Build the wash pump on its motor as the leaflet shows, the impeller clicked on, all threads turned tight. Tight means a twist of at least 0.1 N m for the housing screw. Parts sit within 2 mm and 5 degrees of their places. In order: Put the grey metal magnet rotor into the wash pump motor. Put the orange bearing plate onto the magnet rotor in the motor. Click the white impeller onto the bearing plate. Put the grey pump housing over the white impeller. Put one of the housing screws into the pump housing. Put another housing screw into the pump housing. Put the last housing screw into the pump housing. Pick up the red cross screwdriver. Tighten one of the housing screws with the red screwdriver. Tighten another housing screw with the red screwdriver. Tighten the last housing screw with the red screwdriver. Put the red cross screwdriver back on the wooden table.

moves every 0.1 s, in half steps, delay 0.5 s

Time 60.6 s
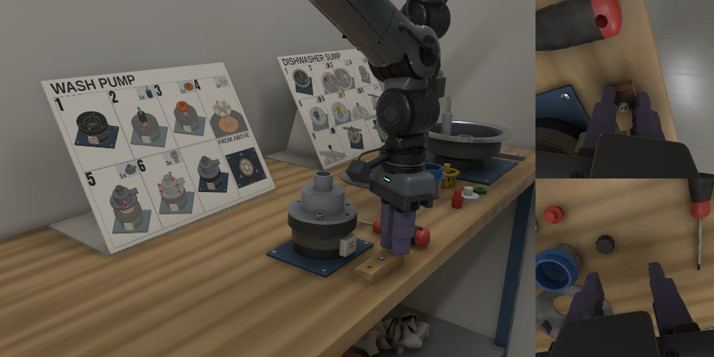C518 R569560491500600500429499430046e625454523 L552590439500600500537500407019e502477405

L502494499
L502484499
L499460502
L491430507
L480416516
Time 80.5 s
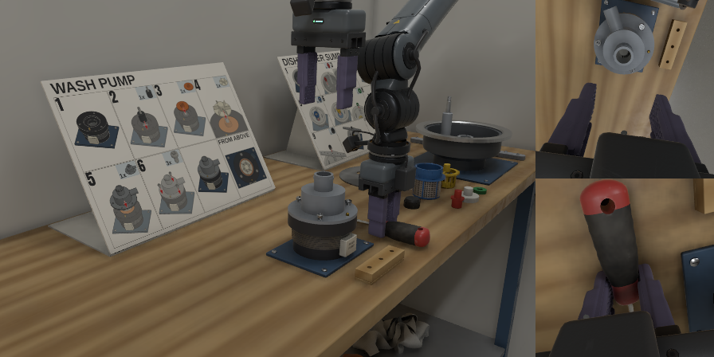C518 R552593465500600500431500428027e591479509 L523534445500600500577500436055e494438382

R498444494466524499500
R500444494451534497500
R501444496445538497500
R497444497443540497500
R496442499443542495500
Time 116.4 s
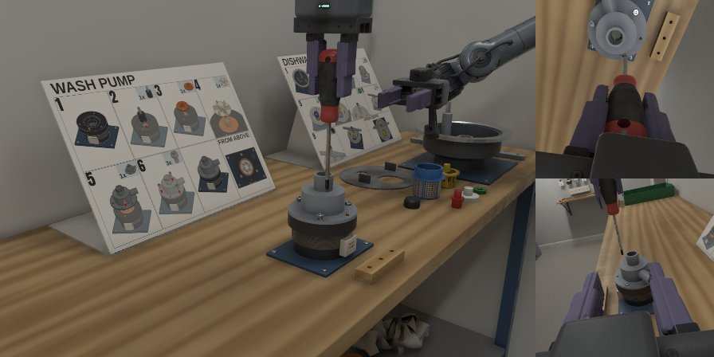C518 R558540487436506423423500564046e670490519 L523530438500600500589500454033e492435376

L500514500500474500500
hold
hold
hold
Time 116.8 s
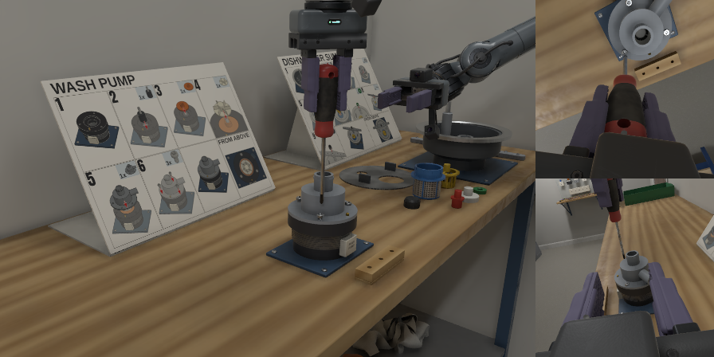C518 R558540487436506423423500564046e670490519 L522535436500600500595500532033e490438375

L501508502
L501516502500508500500
L500512500500548500500
L499508498500594500500e507484502
L499508498500614500500e509478504
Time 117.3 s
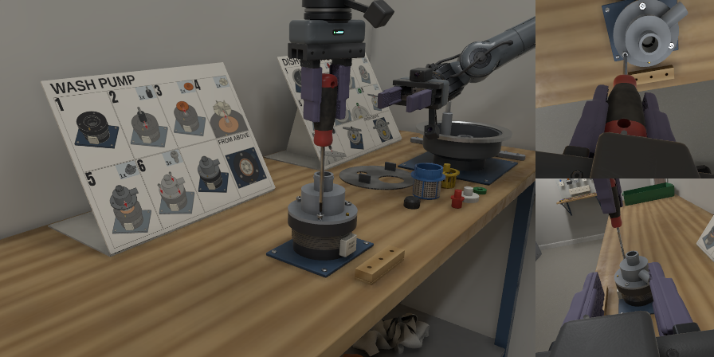C518 R558540487436506423423500564046e670490519 L522537436500600500588500548033e489441375

L499508498500618500500e509480504
L499508498500618500500e510482506
L499508498501618502500e509482504
L499508498501618502500e512482507
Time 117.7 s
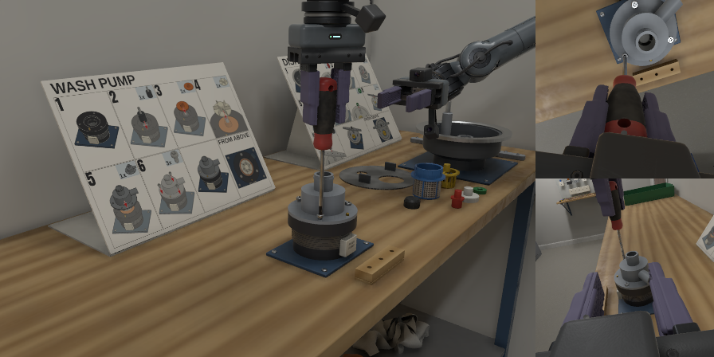C518 R558540487436506423423500564046e670490519 L522539436500600500597500525033e489442376

L498508499500618500500e512480507
L498508499501618502500e512480507
L499508498501618502500e515480508
L500508500501618502500e515480508
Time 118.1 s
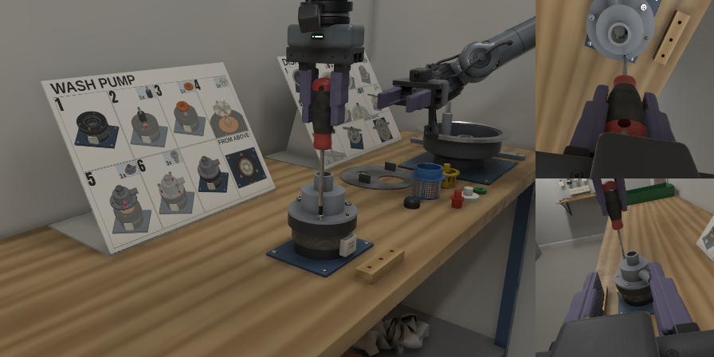C518 R558540487436506423423500564046e670490519 L521539436501600500581499441033e491437377

L498508501502618501500e517480510
L498508501502618501500e517478510
L500508500502618501500e517480510
L500508500501618502500e520480511
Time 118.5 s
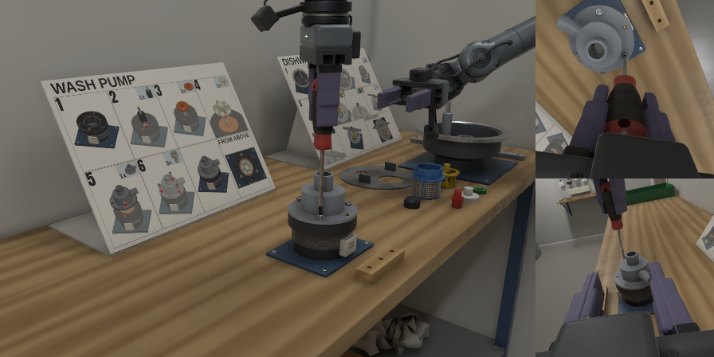C518 R558540487436506423423500564046e670490519 L521539436501600499505499400033e494432377

L500508500501616502500e508494508
L500508500502618501500e501502504
L500506500502618501500e503500503
L500506500502618499500e499504502
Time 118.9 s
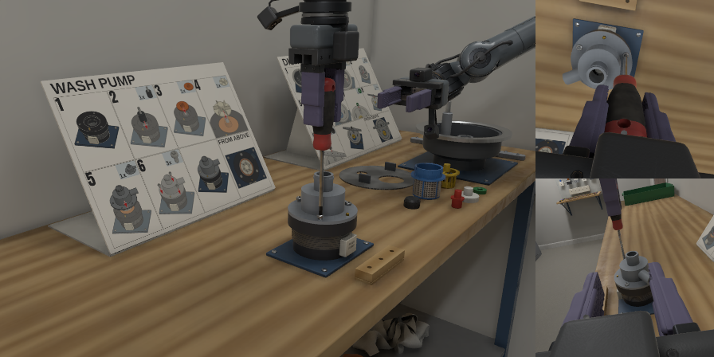C518 R558540487436506423423500564046e670490519 L521539436501600499419500441033e499426379

L500506500502618501500
L500506500502618501500e501502502
L500506500500618500500
L500506500502616499500e501502502
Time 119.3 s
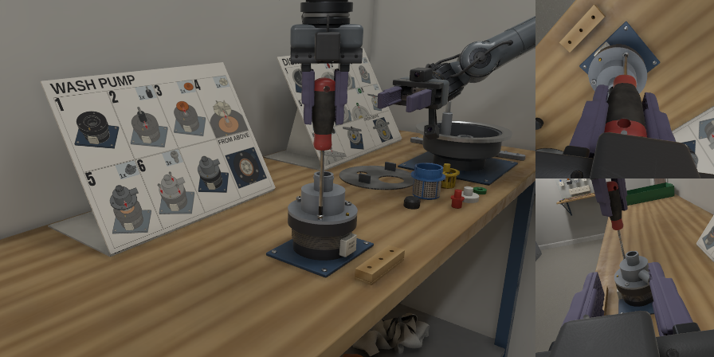C518 R558540487436506423423500564046e670490519 L522539436501600499403501525033e500424380

L499506498502616499500e493506498
L499506498502618499500
L500506500502610499500
L502506499501568502500
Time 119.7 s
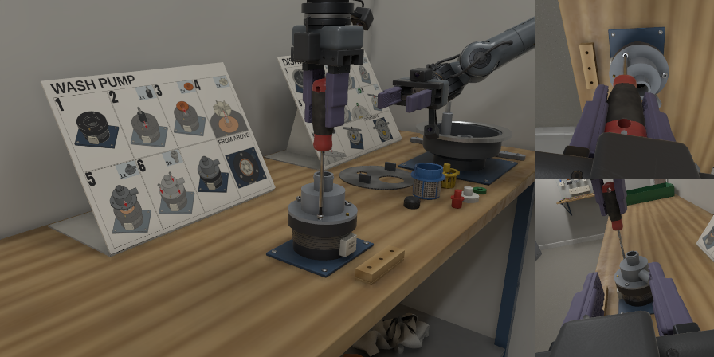C518 R558540487436506423423500564046e670490519 L522539436500600499459501591033e501424380

L502506499501524502500
hold
L500504500502502499500
hold
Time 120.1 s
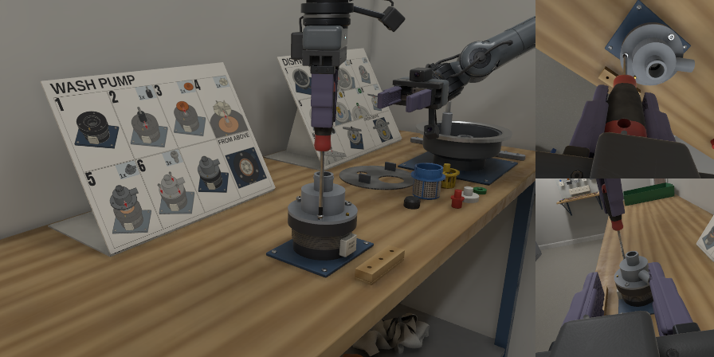C518 R558540487436506423423500564046e670490519 L522539436501600499533501594033e501423380

hold
L500496500
L500490500500492500500
L501490502500452500500
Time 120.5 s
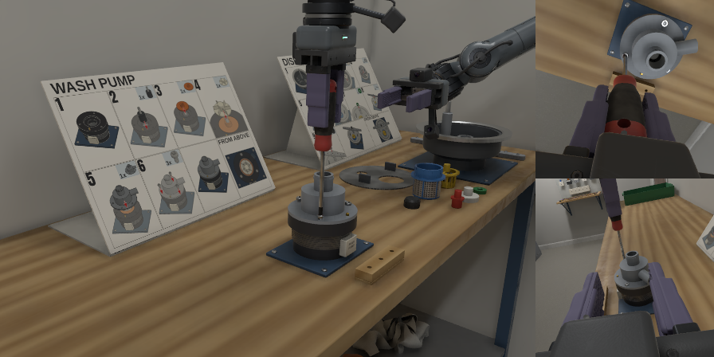C518 R558540487436506423423500564046e670490519 L522539436500600499552501586033e502422381

L501496502500410500500
L498500501500390500500
L498500501501388502500e484520494
L498500501501388502500
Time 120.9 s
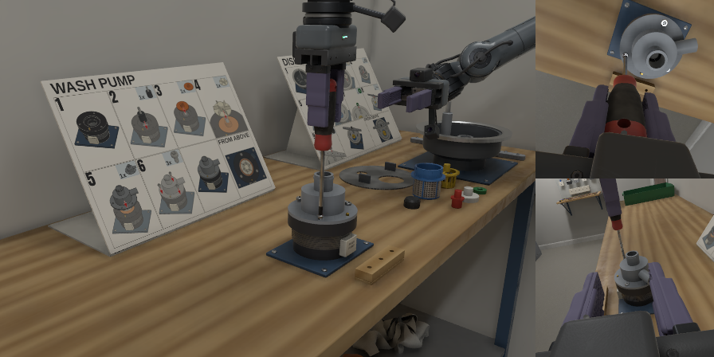C518 R558540487436506423423500564046e670490519 L522538436500600499550501587033e503421380

L498500501500386500500
L498500501500386500500e486520496
L498500501500388500500
L500498500500388500500
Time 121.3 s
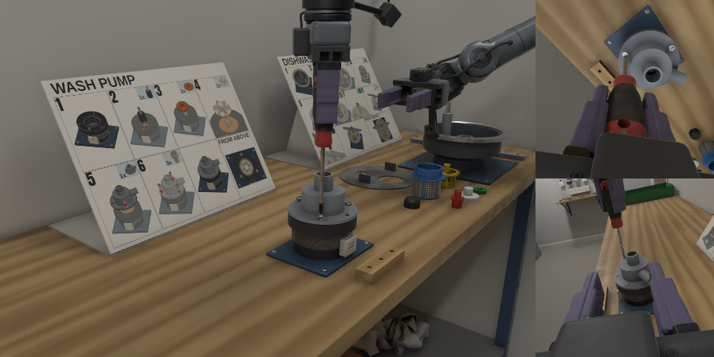C518 R558540487436506423423500564046e670490519 L522538436500600499487501599033e499425379

L500500500500388500500
L498500501501388502500e489518499
L499500498498386501500
L499500498500386500500
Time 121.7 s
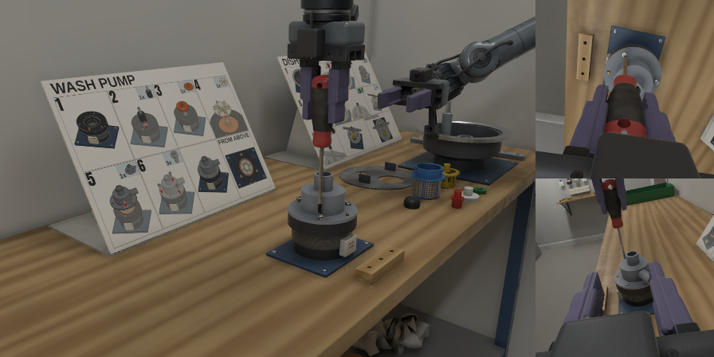C518 R558540487436506423423500564046e670490519 L521538436500600500416500555033e496429378

L499502498500388500500e491518496
L500500500500388500500
L500500500498386501500
L500500500498386501500e494518500
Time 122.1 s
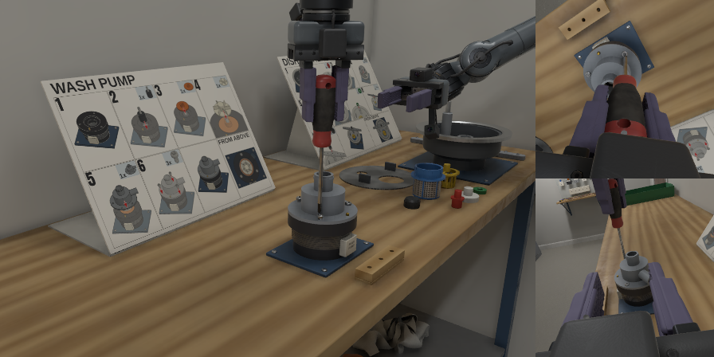C518 R558540487436506423423500564046e670490519 L521538436500600500404500473033e493434377

L502500499501388502500
L501498498501388502500e498504499
L502500499500388500500e502492499
L500500500500386500500
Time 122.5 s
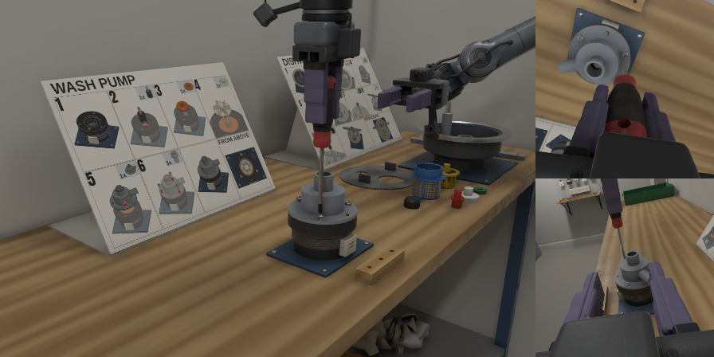C518 R558540487436506423423500564046e670490519 L521538436500600500468500405033e490440376

L502502499500394500500e496512499
L502508499500434500500
L500512500500486500500
L498510501500544500500
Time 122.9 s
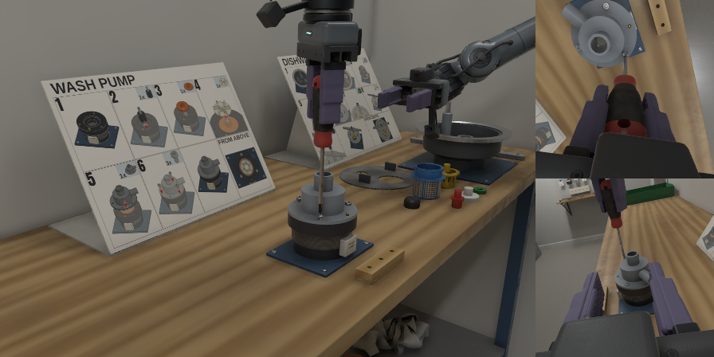C518 R558540487436506423423500564046e670490519 L521538436500600500541500409033e489442375

L498506501499590498500
L500506500500610500500e507480502
L500506500500616500500
L500506500500616500500
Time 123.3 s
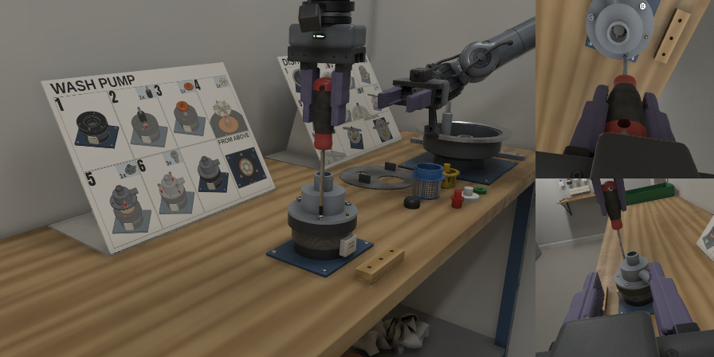C518 R558540487436506423423500564046e670490519 L522539436500600500586500449033e489443376

L500506500500614500500
L499506498500616500500
L499506498500616500500
L500506500500614500500
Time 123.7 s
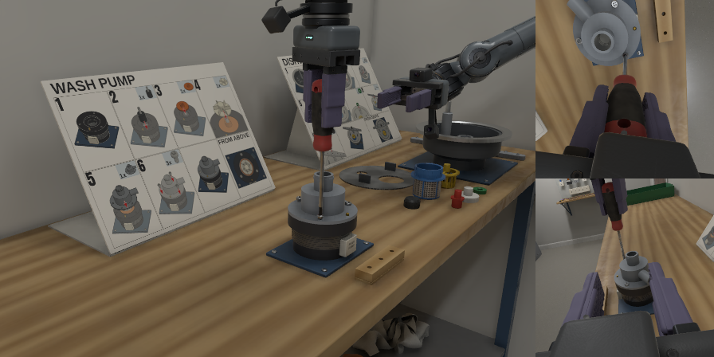C518 R558540487436506423423500564046e670490519 L521539436500600500537500407033e490441376

L500506500501616502500
L500506500501616502500e512478505
L500506500500616500500
L500506500500614500500e517476508
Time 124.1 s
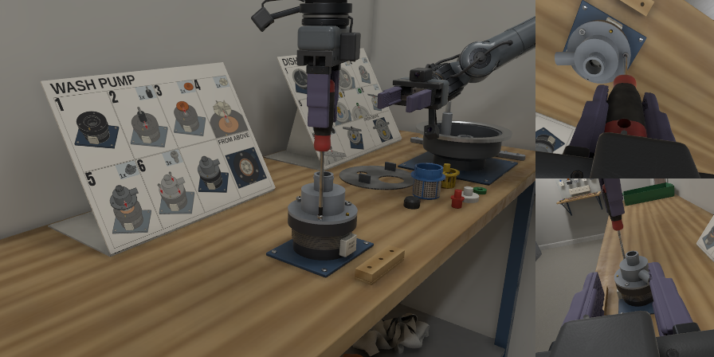C518 R558540487436506423423500564046e670490519 L521539436501600499444500417033e491437377

L500506500502614501500
L502506499502616501500
L502506499502616501500e517478510
L500506500500614500500
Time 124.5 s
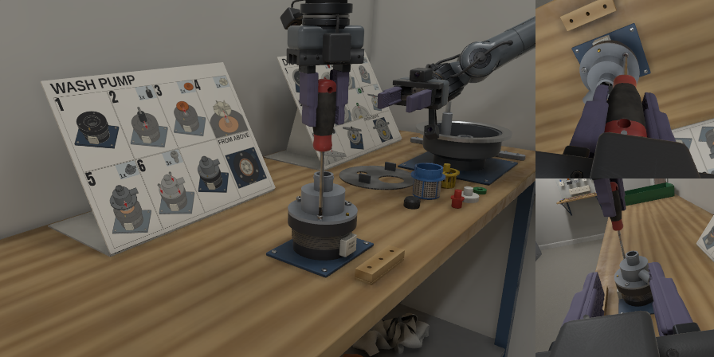C518 R558540487436506423423500564046e670490519 L521539437501600499401501488033e494433378

L500506500500614500500
L501506498502616501500
L501506498502616501500
L500506500502614499500
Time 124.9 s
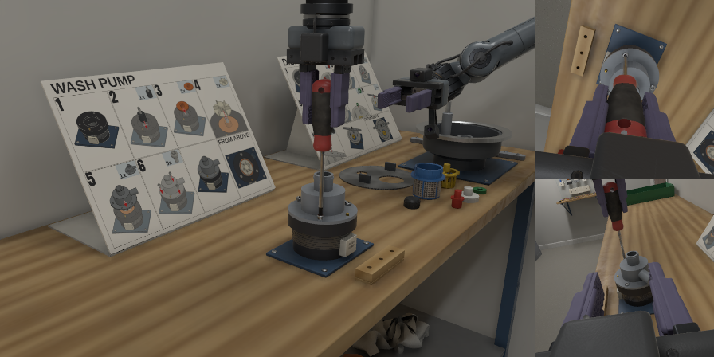C518 R558540487436506423423500564046e670490519 L522539436501600499420501559033e497429379

L500504500500606500500
L500498500500568500500
L500490500501518502500
L500488500501458502500
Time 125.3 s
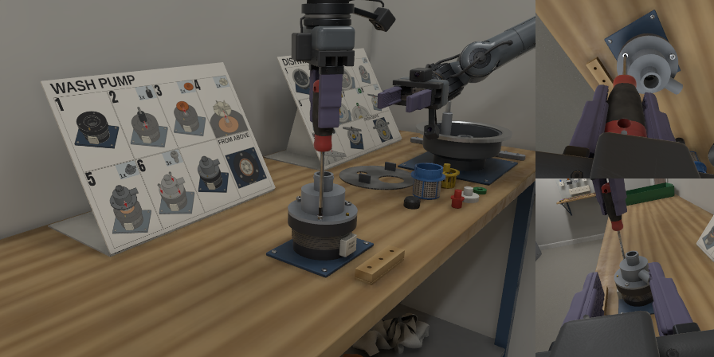C518 R558540487436506423423500564046e670490519 L522539436500600499503501600033e501423380

L501494502500410500500
L501500502500390500500
L498500501500388500500
L498500501500388500500e483520492
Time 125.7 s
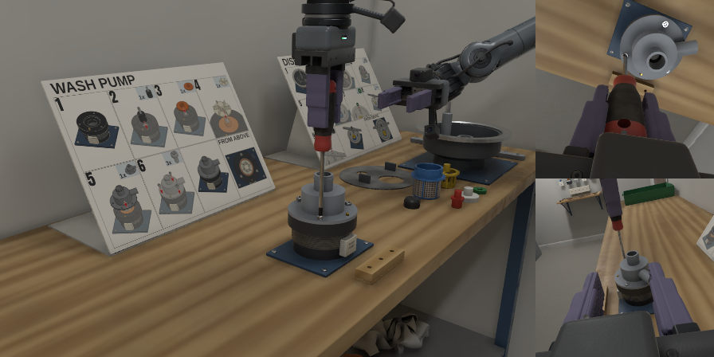C518 R559540487436506423423500564046e670490519 L522539436500600499550501587033e504420381

L498500501501388502500
L498500501501388502500
L500500500500388500500e487520497
L500500500500386500500
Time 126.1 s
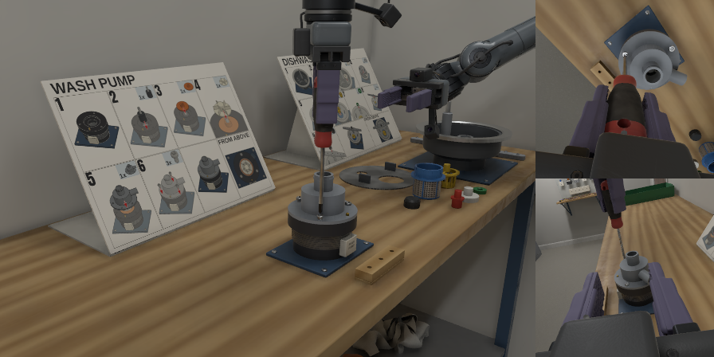C518 R558540487436506423423500564046e670490519 L522538436500600499476501597033e499425379

L498500501501386502500
L499500498501388502500
L499500498500388500500e488518495
L500500500500386500500
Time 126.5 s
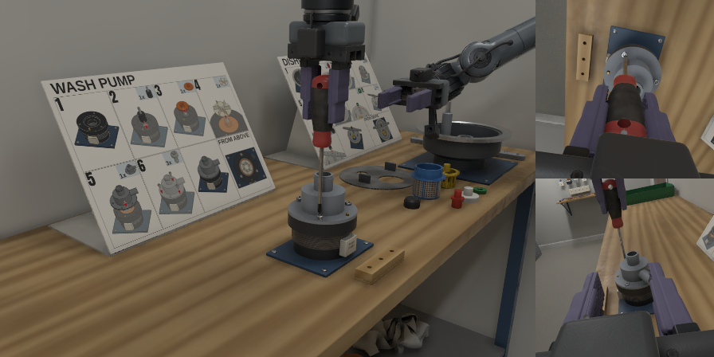C518 R558540487436506423423500564046e670490519 L521538436500600500417500555033e497429378

L500500500500386500500
L499500498500388500500e491520496
L499500498500388500500
L500500500500386500500
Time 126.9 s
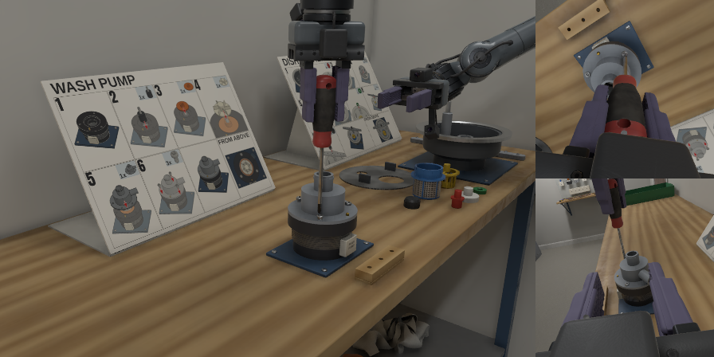C518 R558540487436506423423500564046e670490519 L521538436500600500407500463033e493434377

L500500500500388500500e494516500
L502500499498388501500
L501500498498388501500e501502502
L502500499500386500500e502496499
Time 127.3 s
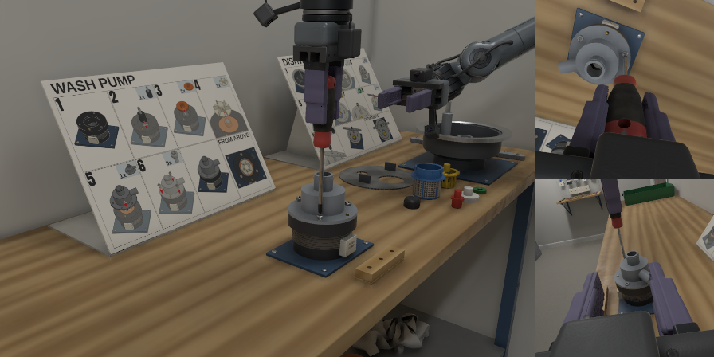C518 R558540487436506423423500564046e670490519 L521538436500600500468500405033e490439376

L500498500500394500500
L500500500500436500500e498504499
L500500500500478500500
L500500500500496500500
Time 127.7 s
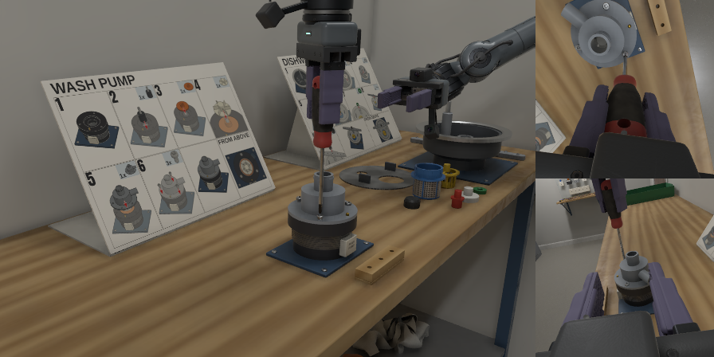C518 R558540487436506423423500564046e670490519 L521538436500600499541499409033e489442376

hold
hold
L501506502
L501514502500508500500
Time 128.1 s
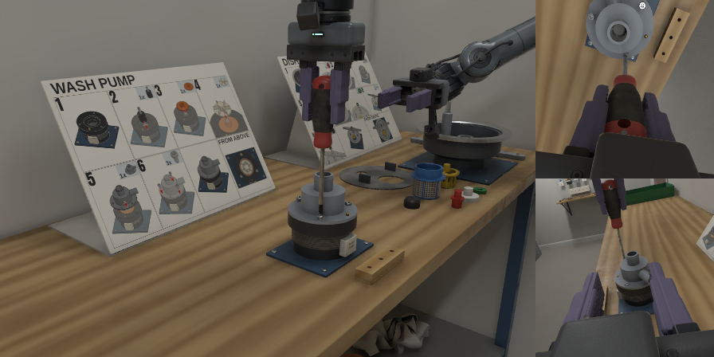C518 R558540487436506423423500564046e670490519 L521538436500600499586500449033e489442375

L500510500500548500500
L500506500500590500500e507484504
L500506500500608500500
L500506500500614500500
L499506498502616499500e509482502
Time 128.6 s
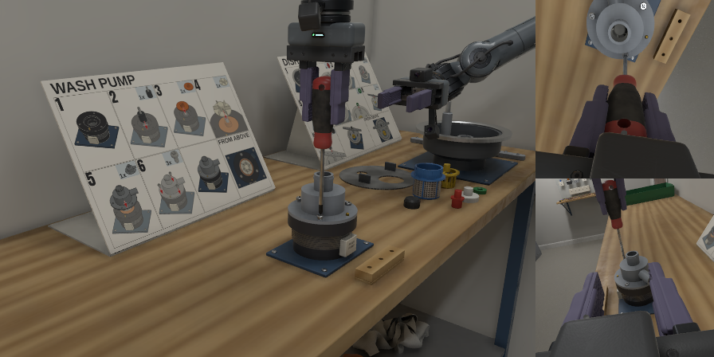C518 R558540487436506423423500564046e670490519 L521539436500600499586500449033e489443376

L499506498502614499500
L500506500500614500500
L500506500501614502500e515478508
L500506500502614501500
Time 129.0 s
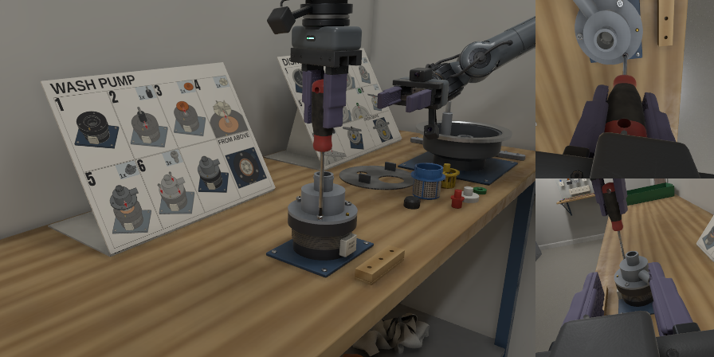C518 R558540487436506423423500564046e670490519 L521539436500600499547499412033e490440377

L500506500502614499500
L500506500501616502500e515478508
L500506500501616502500
L500506500502614501500
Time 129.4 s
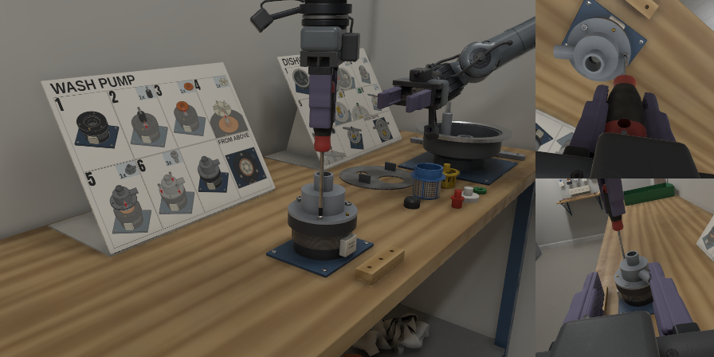C518 R558540487436506423423500564046e670490519 L521539436501600499463500407033e492436377

L500506500502614499500e517478508
L500506500502614501500
L502506499502614501500
L502506499501616502500e508494506
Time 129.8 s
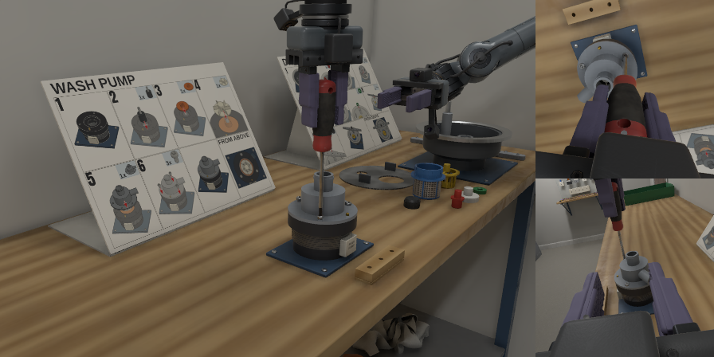C518 R558540487436506423423500564046e670490519 L521539436501600499405500467033e495431378

L500506500501616502500
L500506500502614499500
L499506498502614499500e496504499
L501506498502614499500
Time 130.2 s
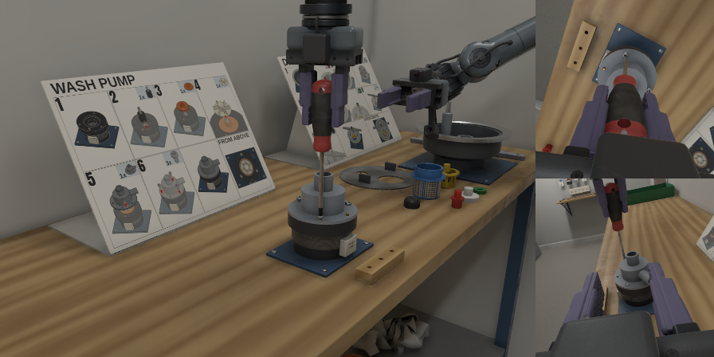C518 R558540487436506423423500564046e670490519 L522539436501600499413501550033e499426380

L499504498502606499500
L500498500500566500500
L500490500501516502500
L501488502500458500500
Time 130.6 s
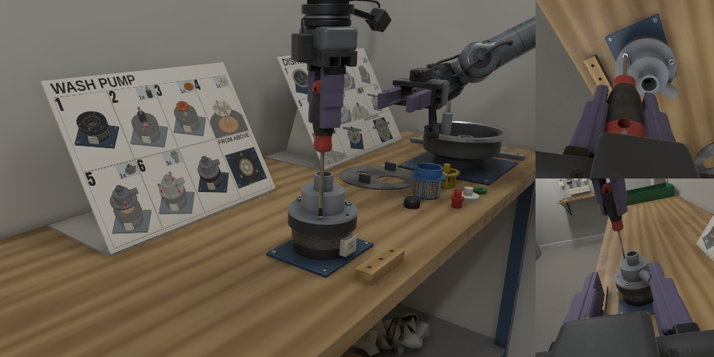C518 R558540487436506423423500564046e670490519 L522539436500600499482501598033e501423380

L500494500500412500500
L500500500500392500500
L501500502500388500500
L498500501500386500500e486520496
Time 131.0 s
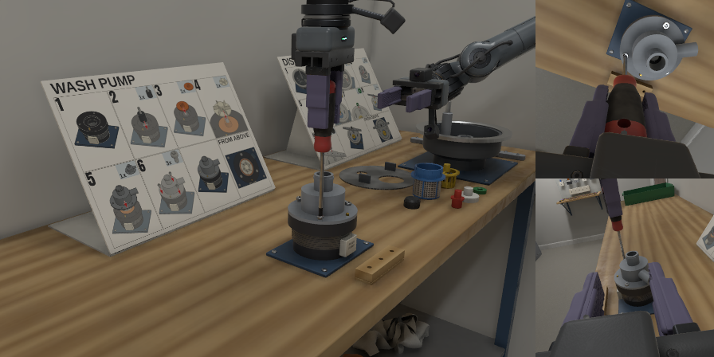C518 R558540487436506423423500564046e670490519 L522539436500600500550500587033e502422380

L498500501500386500500
L498500501501388502500
L498500501500388500500
L498500501500388500500e489520497
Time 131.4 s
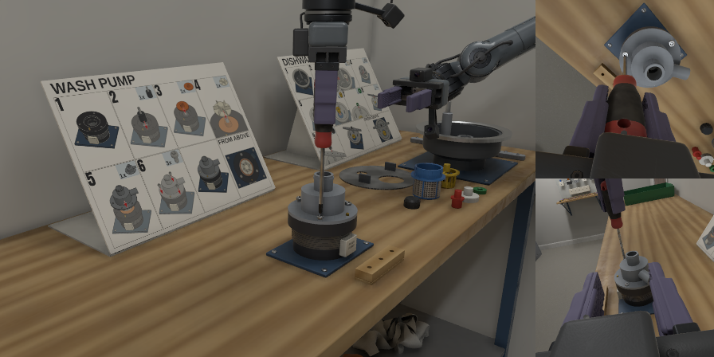C518 R558540487436506423423500564046e670490519 L522538436500600500498500600033e499425379

L500500500498388501500
L499500498500388500500
L499500498501386502500e488520495
L499500498500386500500
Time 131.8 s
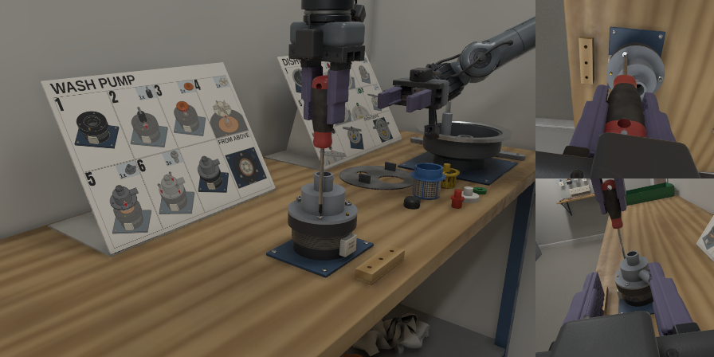C518 R558540487436506423423500564046e670490519 L522538436500600500423500563033e495430378

L500500500500388500500e491516498
L500500500500388500500e498504501
L500500500498388501500
L499500498498386501500
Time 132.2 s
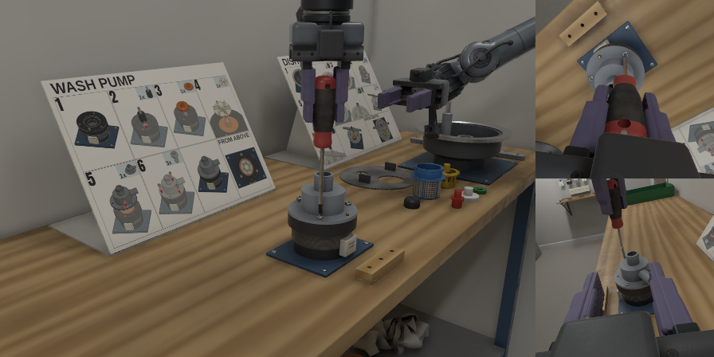C518 R558540487436506423423500564046e670490519 L521538436500600500404500473033e492436376

L500500500500386500500e493516498
L500500500501388502500
L502500499501388502500e496510499
L501500498500386500500e502494499
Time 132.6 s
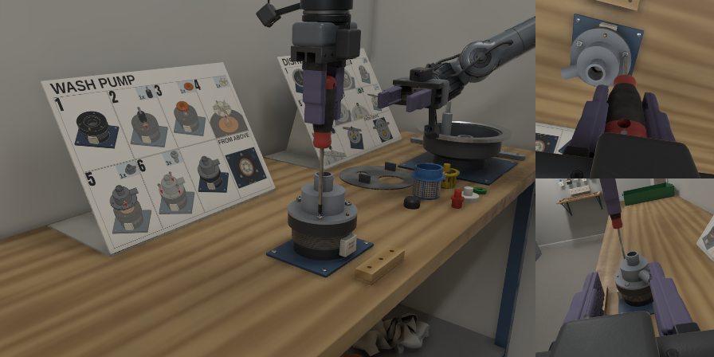C518 R558540487436506423423500564046e670490519 L521538436500600500458500409033e490439376

L502500499500394500500
L500508500500436500500
L500514500499486498500
L500510500500544500500e502492501
